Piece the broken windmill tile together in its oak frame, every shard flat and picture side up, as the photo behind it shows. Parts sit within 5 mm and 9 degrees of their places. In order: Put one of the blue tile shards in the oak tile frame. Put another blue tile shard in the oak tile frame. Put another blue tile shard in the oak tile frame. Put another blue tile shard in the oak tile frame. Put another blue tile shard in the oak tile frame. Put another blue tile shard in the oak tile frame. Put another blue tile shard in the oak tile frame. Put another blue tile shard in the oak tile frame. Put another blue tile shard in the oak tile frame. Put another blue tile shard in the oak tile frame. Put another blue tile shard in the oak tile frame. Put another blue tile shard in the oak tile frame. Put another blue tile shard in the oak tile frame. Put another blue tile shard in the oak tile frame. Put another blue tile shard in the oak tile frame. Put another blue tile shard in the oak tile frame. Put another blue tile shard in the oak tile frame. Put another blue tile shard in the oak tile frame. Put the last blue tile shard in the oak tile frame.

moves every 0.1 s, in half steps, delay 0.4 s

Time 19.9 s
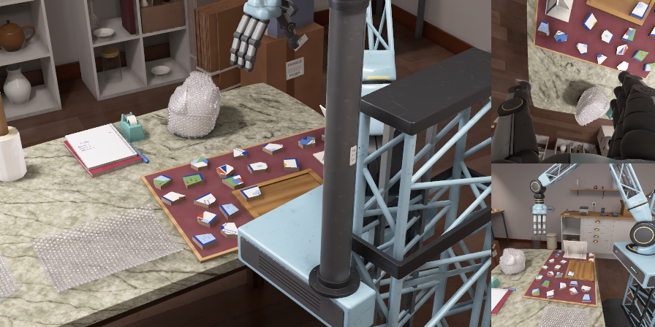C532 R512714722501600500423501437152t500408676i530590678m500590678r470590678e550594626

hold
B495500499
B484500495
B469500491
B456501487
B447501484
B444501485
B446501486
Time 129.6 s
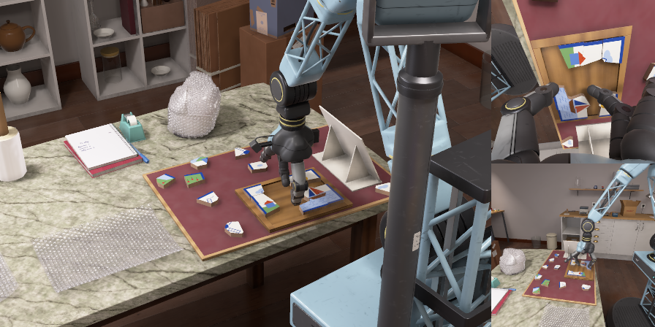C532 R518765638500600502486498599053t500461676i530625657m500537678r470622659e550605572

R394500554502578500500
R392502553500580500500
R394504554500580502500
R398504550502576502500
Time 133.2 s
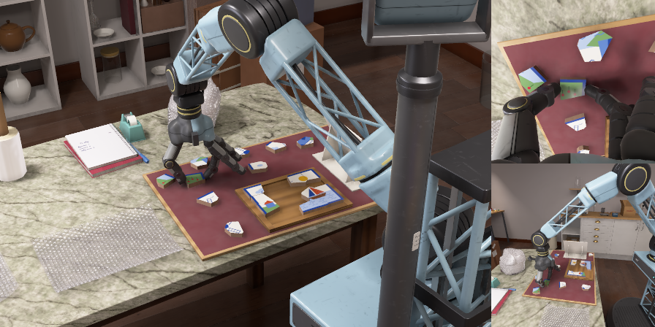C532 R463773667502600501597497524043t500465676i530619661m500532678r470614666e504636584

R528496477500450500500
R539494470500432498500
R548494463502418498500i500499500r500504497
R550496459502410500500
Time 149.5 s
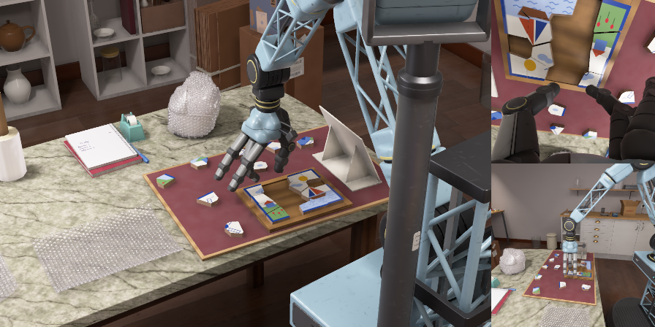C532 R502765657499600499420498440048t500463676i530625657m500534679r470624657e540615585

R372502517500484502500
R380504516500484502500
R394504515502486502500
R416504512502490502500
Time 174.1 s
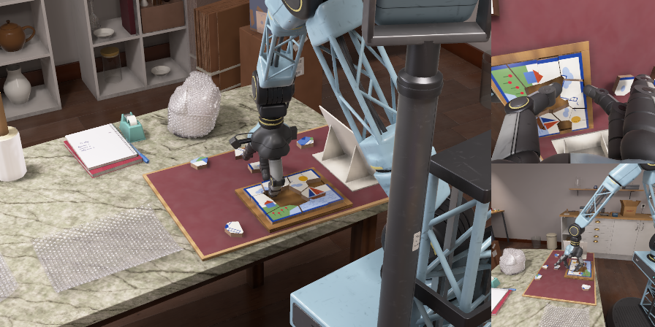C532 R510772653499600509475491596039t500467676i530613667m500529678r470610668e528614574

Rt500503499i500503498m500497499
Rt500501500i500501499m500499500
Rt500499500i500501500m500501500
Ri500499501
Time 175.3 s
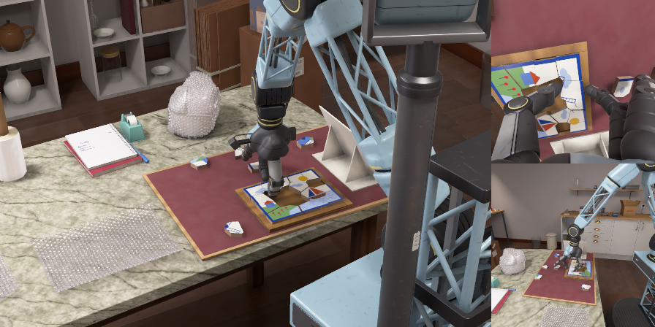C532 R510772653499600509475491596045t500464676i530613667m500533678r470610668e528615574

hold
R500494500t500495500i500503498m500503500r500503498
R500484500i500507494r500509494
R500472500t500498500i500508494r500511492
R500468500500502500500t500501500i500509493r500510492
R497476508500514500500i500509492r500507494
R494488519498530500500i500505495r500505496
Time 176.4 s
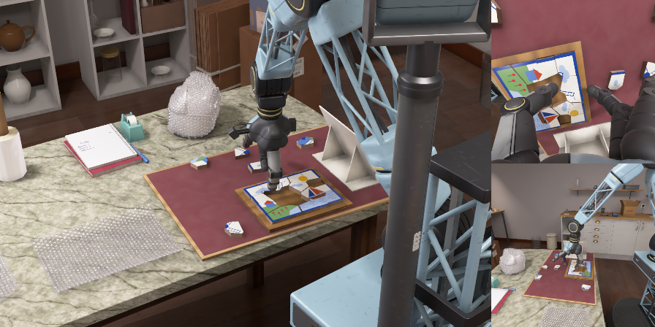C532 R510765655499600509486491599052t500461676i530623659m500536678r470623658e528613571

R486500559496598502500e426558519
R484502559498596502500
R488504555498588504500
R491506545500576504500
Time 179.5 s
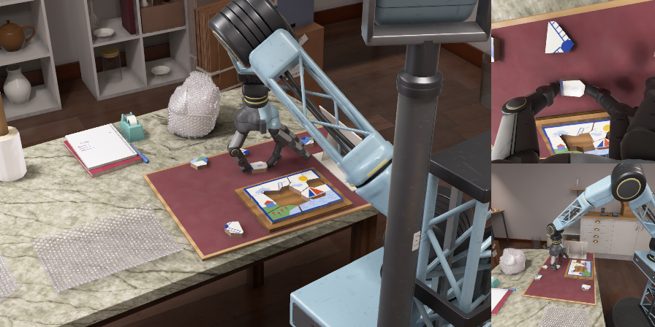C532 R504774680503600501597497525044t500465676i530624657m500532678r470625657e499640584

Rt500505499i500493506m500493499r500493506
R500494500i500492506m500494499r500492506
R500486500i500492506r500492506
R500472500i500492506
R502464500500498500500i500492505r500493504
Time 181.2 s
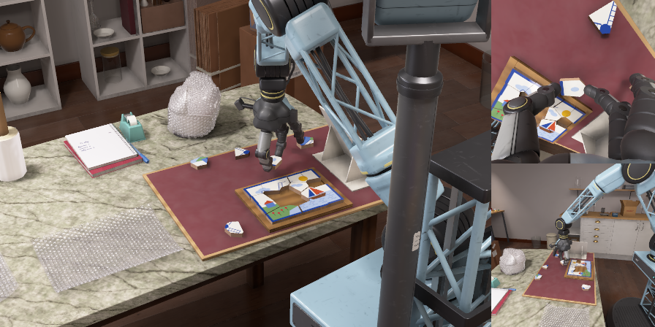C532 R516766673501600504530496595042t500465676i530606670m500531678r470605671e520623582

R532498479500416500500e556478506
R534500479502416500500e558480506
R536500480502416500500e558482506
R534500479500416500500e556484508
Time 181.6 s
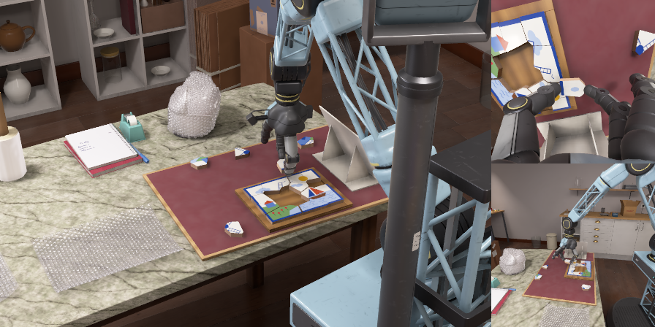C532 R523766668498600505465495593042t500465676i530606670m500531678r470605671e535616583

R532500479500418502500e556486508
R534502481500418502500
R534502479500416500500
R530502481500422500500
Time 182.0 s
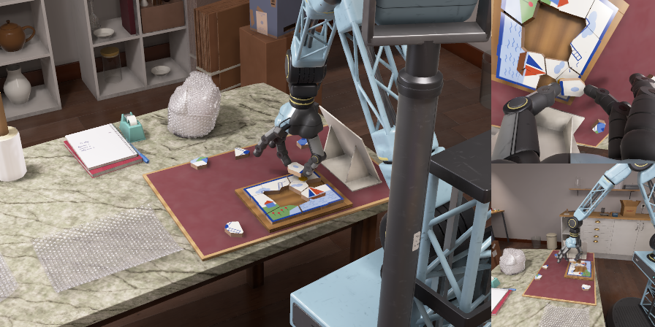C532 R530766663496600503416494553042t500465676i530606670m500531678r470605671e547612584

R528504483500430502500
R521504488500446502500
R515502493500464500500
R506500497500482500500
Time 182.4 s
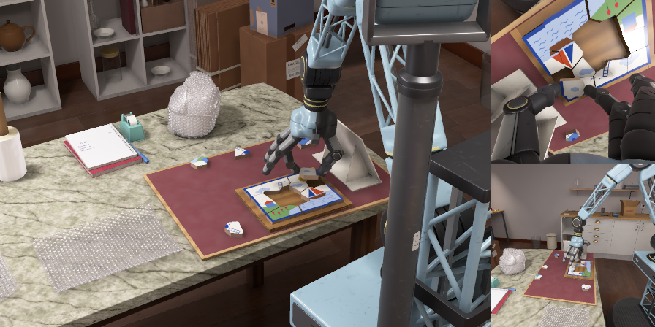C532 R537767659494600500400494494042t500465676i530606670m500531678r470605671e558610586

R502500498
hold
hold
hold
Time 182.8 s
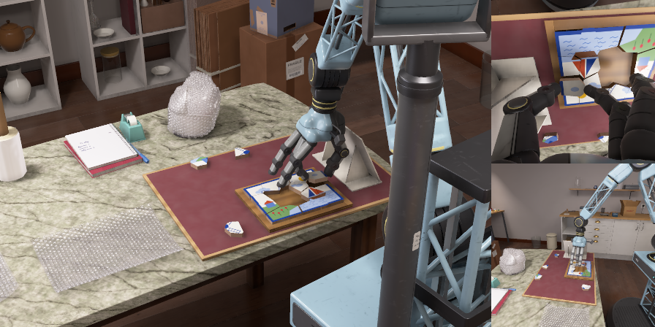C532 R540767657493600498407493465042t500465676i530606670m500531678r470605671e563609587

hold
hold
R500504500496500502500
R500506500492500501500
R500510502494498501500
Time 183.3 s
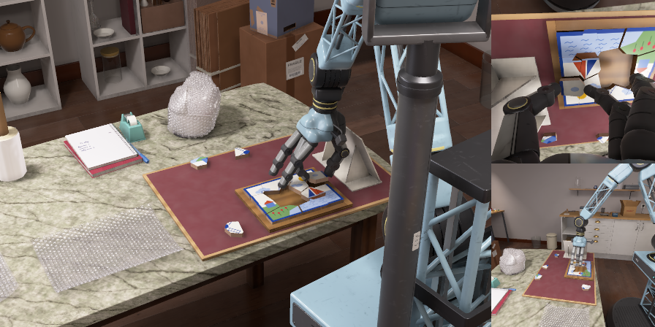C532 R540767657493600498407493465042t500465676i530606670m500531678r470605671e563609587

R500512500
R500510498
R500506500
R500504500
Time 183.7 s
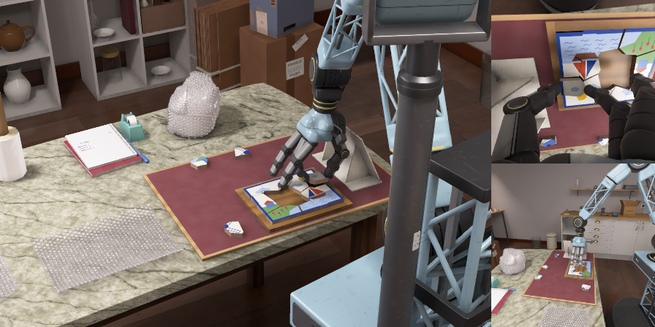C532 R540769657492600494407491465042t500465676i530606670m500531678r470605671e563611589

hold
R498502500
hold
R500500500
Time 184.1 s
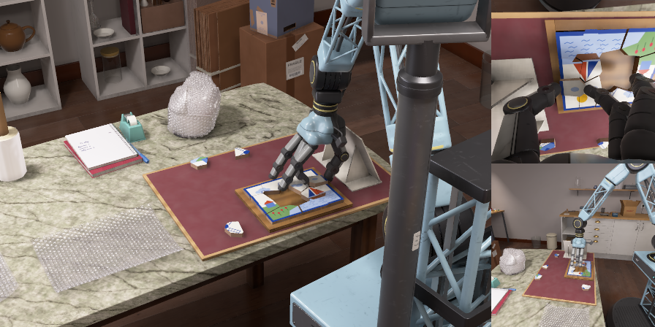C532 R540770657492599494407490465042t500465676i530606670m500531678r470605671e563611591

hold
Rt500504499m500495499
Rt500501500m500498500
Rt500499500m500501500
hold
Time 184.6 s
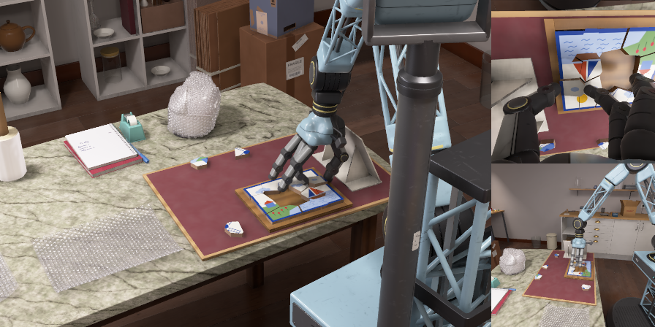C532 R540771657492599494407490465042t500465676i530606670m500531678r470605671e563611591

Rt500499500m500501500
Rt500498500m500501500
Rt500497500i500509494m500504500r500509494
Rt500498500i500513491r500514490
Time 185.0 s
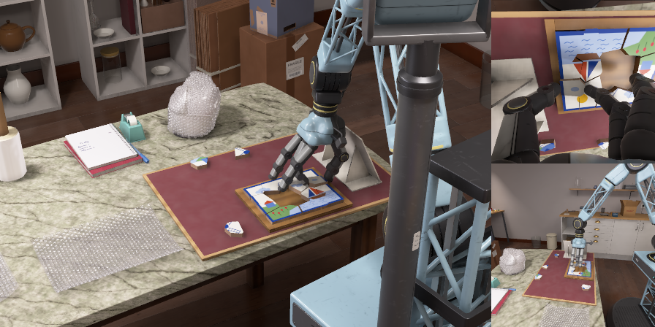C532 R540771657492599494407490465044t500464676i530606670m500532679r470605671e563611591

Ri500513491r500515490
Ri500510493r500511492
Ri500507494r500507495
Rr500503497
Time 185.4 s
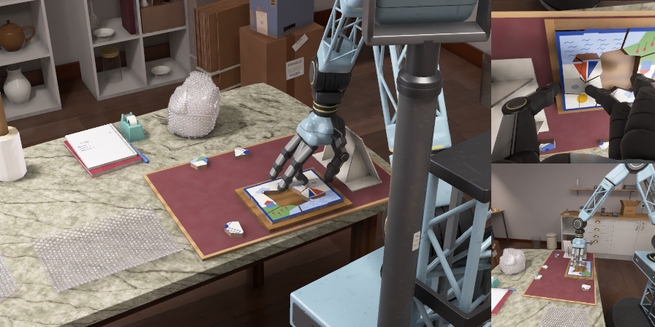C532 R540771657492599494407490465049t500462676i530612666m500534678r470612667e563611591

Rr500502498
Ri500505496r500502498
Ri500505496r500505496
Rt500502500i500505495m500497500r500503497
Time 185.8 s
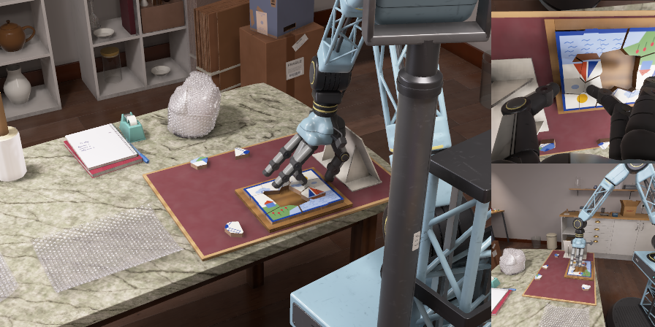C532 R540771657492599494407490465050t500462676i530621660m500536678r470623658e563611591

R500492500t500502499i500503497m500496499
R500486500t500505499i500498502m500493498r500497503
R500478498t500501500i500501499m500499500r500501499
R498476502500502500500t500503500i500498502m500496500r500499501
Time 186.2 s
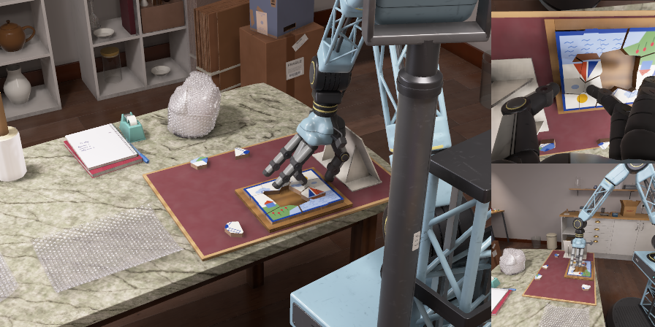C532 R540771657492599494407490465050t500462676i530623658m500535678r470624658e563611591

R485482513500506500500t500500501i500501499m500502501r500502498
R467492527500510498500i500504497
R443496548500518498500
R423496563500524498500i500502498e445528529
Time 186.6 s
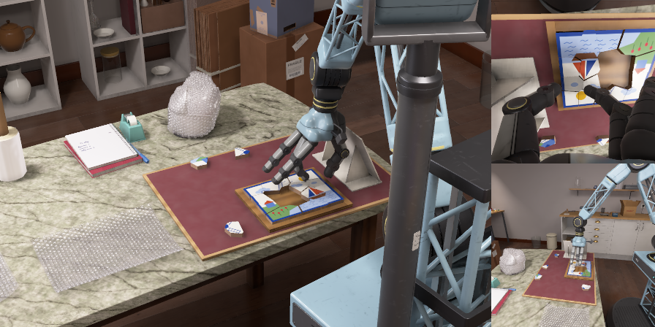C532 R540766657492600494407490465043t500465676i530622659m500531678r470623658e564610588

R410496577502528496500
R397498584504532496500
R395500588504534496500
R397502586502532496500
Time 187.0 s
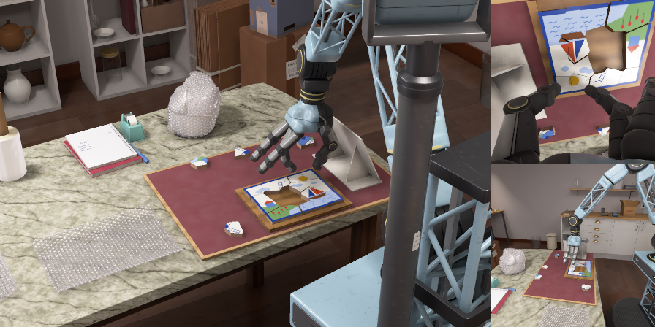C532 R529765667493600495403492477044t500465676i530625657m500532678r470625657e556613592

R406504577502528496500
R421506566502526498500
R441506550504518498500
R462504534504512498500
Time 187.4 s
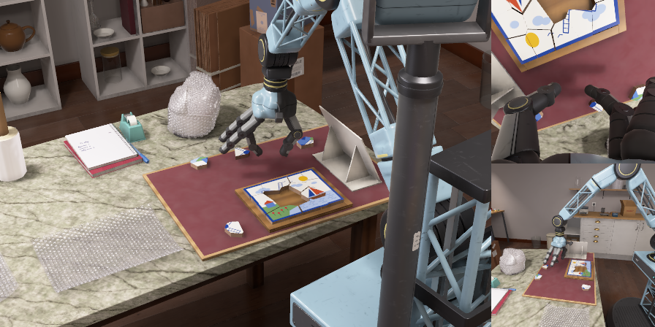C532 R507765686496600498400496502044t500465676i530625657m500532678r470625657e540624601

R482502514502506500500
hold
R502500500
hold
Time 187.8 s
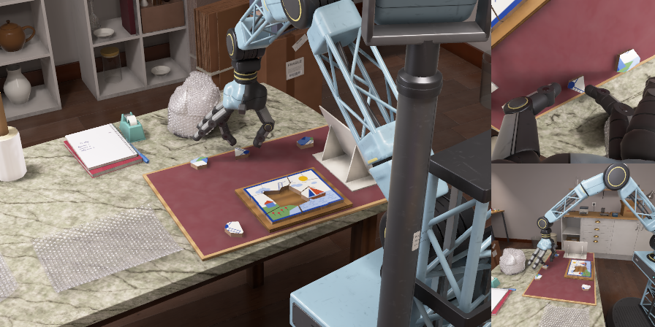C532 R493766697498600500401498516044t500465676i530625657m500532678r470625657e530634607

hold
hold
hold
R500516502
R502530502
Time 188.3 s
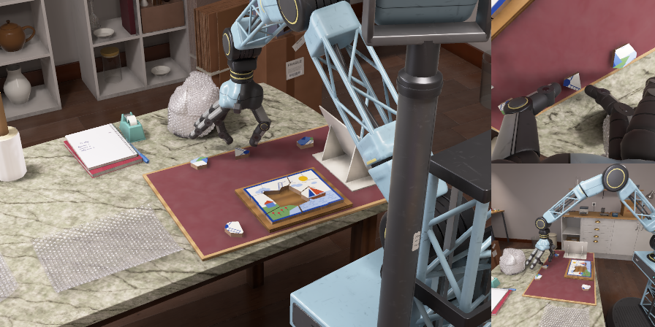C532 R493766698498600500401498517044t500465676i530625657m500532678r470625657e530634607

R502536502
R500530500e489512507
R500522498e489510505
R500516500
R502506500
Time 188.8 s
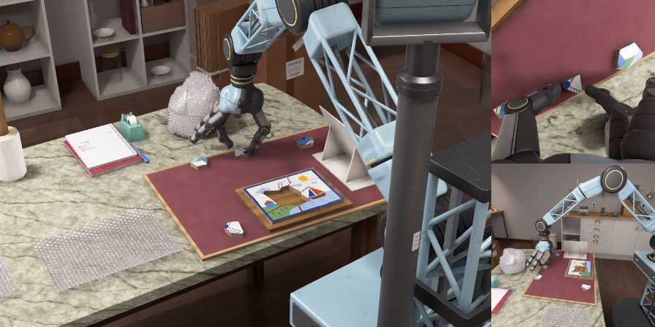C532 R493771698498600500401498517044t500465676i530625657m500532678r470625657e529637609

hold
hold
Rt500500499
R500500500
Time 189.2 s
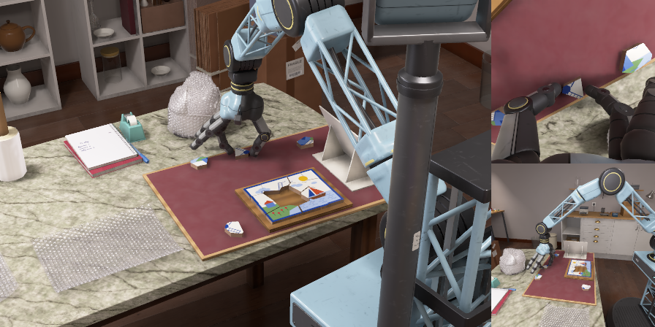C532 R493774698498600500401498517043t500466676i530625657m500532678r470625657e528638610

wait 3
Rt500502501m500496500
Rt500504501m500495500
Rm500495500
Rt500505500m500495500
Rt500506500m500495500
Rt500502499m500498499
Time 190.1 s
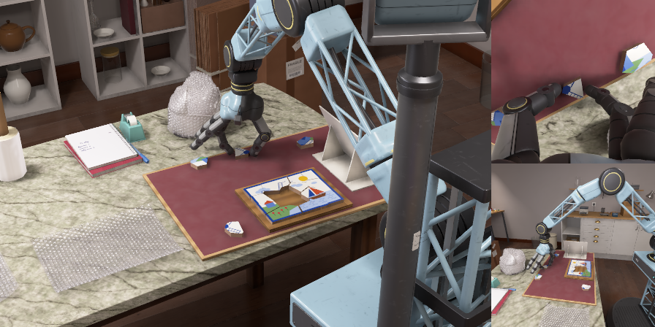C532 R493774698498600500401498517041t500466676i530625657m500531678r470625657e528638610

Rt500504499i500495504m500494498r500495504
Ri500493506r500493506
R500498500t500505498i500493506m500493498r500493506
R500490500i500492506r500492506
R500478500t500505499i500492506r500492506
R502466500i500492506r500492506
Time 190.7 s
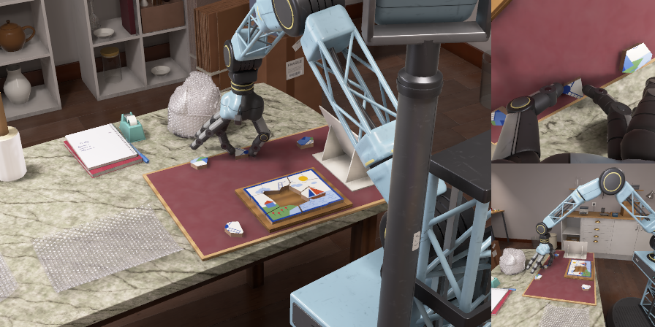C532 R493774698498600500401498517034t500469676i530623659m500527678r470623658e528638609

R505466490500496502500i500492505r500492505
R511478475500492502500
R521488452500484504500
R532494425501476506500i500498501r500498501
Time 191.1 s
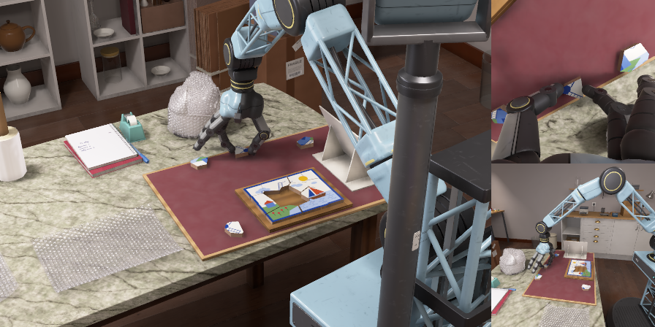C532 R493771698498600501401498517034t500470676i530613666m500527678r470613666e529636608

R544492404501470510500
R547492390499464510500
R550496386497462510500
R550498384497462510500e563450454
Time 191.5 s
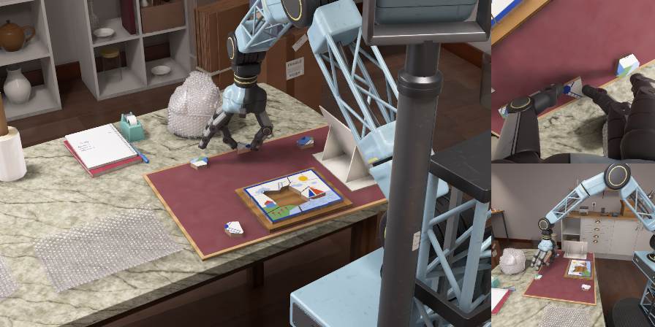C532 R496767690495600500400495508034t500470676i530606670m500527678r470607670e536627602

R547500390497464510500e557460457
R540502402495466510500e552470467
R532504423495474508500
R523504448496482504500
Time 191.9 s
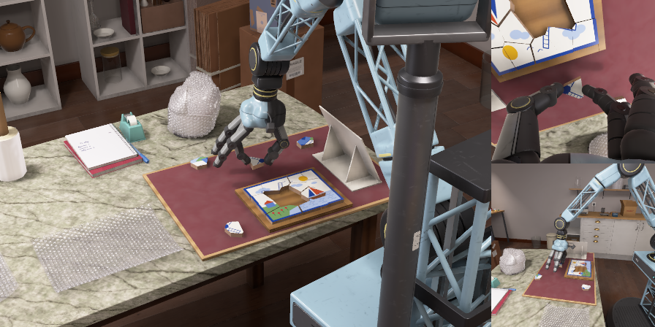C532 R506766666488599498403487481034t500470676i530606671m500527678r470606670e550614591

R513504469496490502500
hold
hold
hold
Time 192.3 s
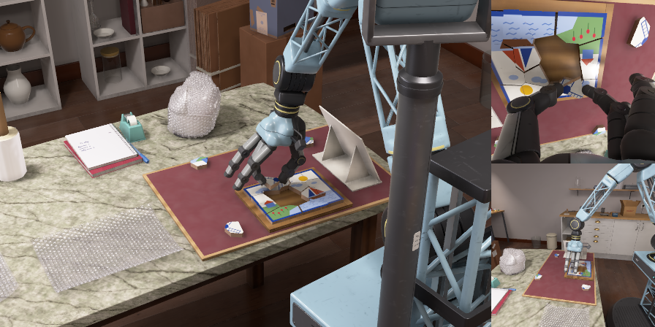C532 R514766647482598493410481460034t500470676i530606671m500527678r470606670e559609585

hold
hold
hold
hold
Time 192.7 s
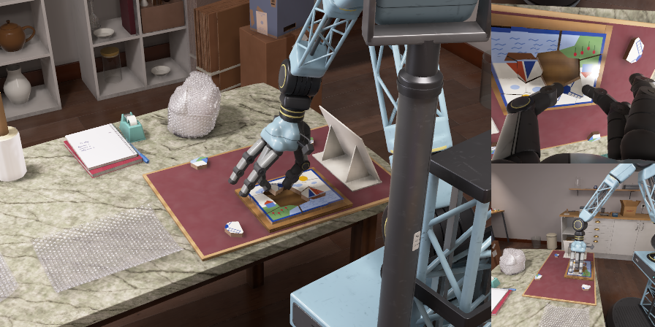C532 R515767644482598492411480458034t500470676i530606671m500527678r470606670e560609585

R500504498502500500500
R500510498504502498500
R500514498
R500516500
R500514500
R500510500
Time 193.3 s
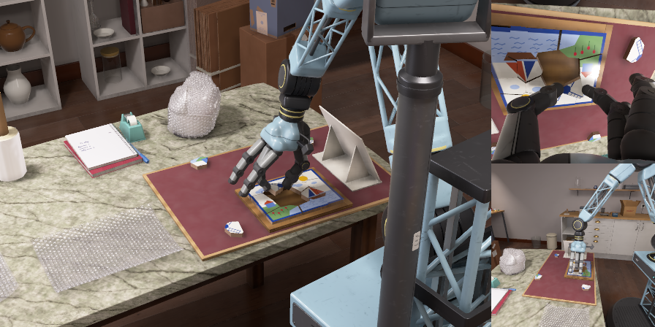C532 R515767644482598492411481458034t500470676i530606671m500527678r470606670e559609585

R496506500
R494502501
R496500502
hold
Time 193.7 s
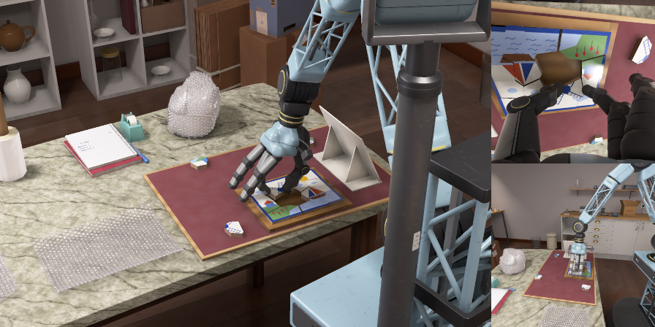C532 R515771644483598493411481458034t500470676i530606671m500527678r470606670e559610587

hold
Rt500502499m500497499
Rt500501500m500499500
Rt500499500m500501500
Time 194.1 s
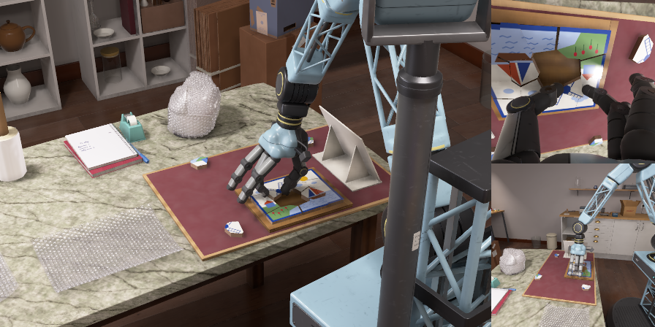C532 R514771644483598493411482458034t500470676i530606671m500527678r470606670e558610587

Rt500499500
Rt500498500m500501500
Rt500497500i500505497m500503500r500505497
Rt500498500i500512492r500512492
Ri500514491r500513491
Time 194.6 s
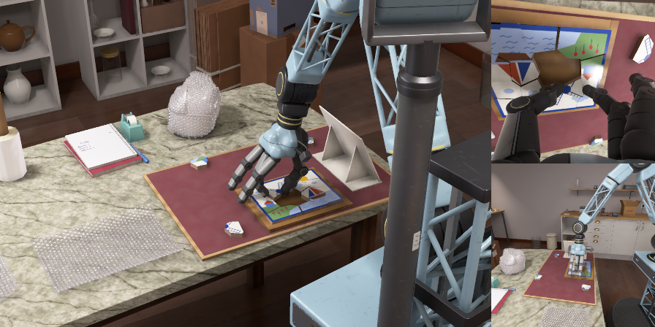C532 R514771644483598493411481458036t500469676i530606671m500528678r470606670e558610587

Ri500513491r500512491
Ri500508493r500508493
Ri500504496r500506495
Ri500504496
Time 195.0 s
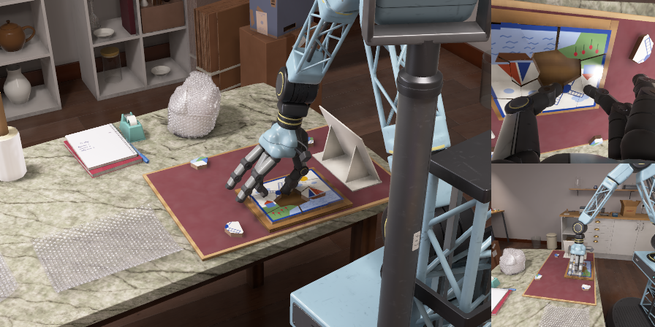C532 R514771644483598493411481458040t500467676i530616664m500531678r470615664e558610587

Ri500503497
Ri500503497
Ri500503497
R500496500t500497500i500503497m500503500
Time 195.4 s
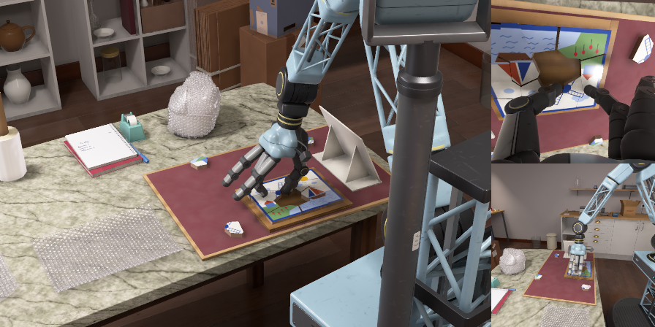C532 R514771644483598493411481458041t500467676i530619662m500531678r470624657e558610587

R500490500t500495500i500506494m500505500
R500482500m500504500
R500474500
R491476507
R480484516500504498500
R463494530500510496500
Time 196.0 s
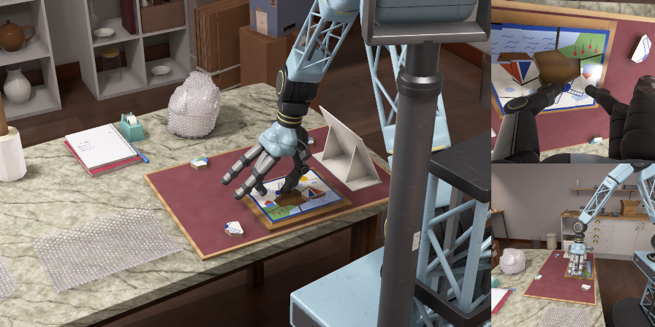C532 R514769644483598493411481458048t500463676i530618662m500535678r470624657e559610586

R443496547502516496500
R426496561503518494500
R417496568501520492500
R412498572503522492500
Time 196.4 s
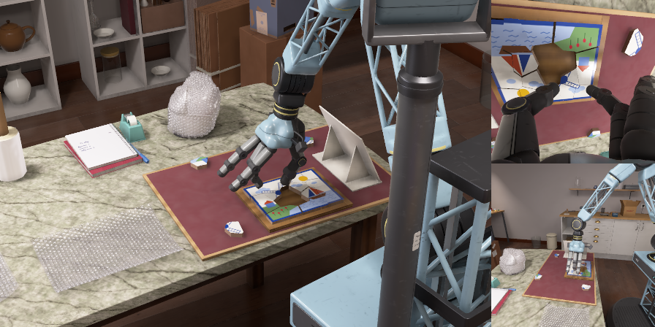C532 R510765648484599494409483462050t500462676i530619662m500535678r470624657e556610585

R410498573503524492500e421544524
R410500573503524492500e419552526
R408504573501524492500e423558530
R417504570501522494500e429560531
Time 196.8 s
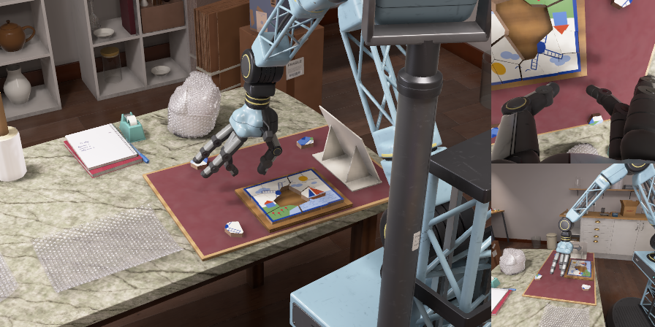C532 R493765663489599497404488476050t500462676i530619662m500535678r470624657e543617591

R425504563503518494500
R441506548502514496500
R460506534502510498500
R478504520502506498500
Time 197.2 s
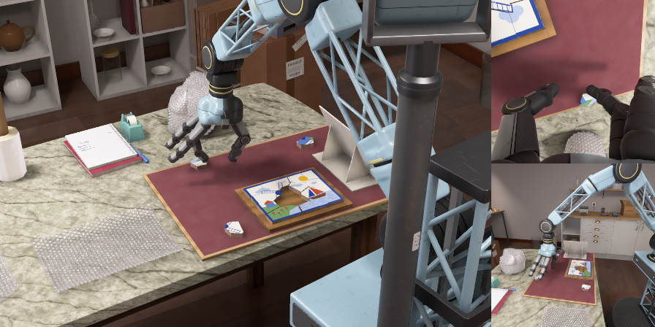C532 R474765679495600499400495494050t500462676i530619662m500535678r470624657e526629598

R491500507
hold
R502500500500500502500
hold
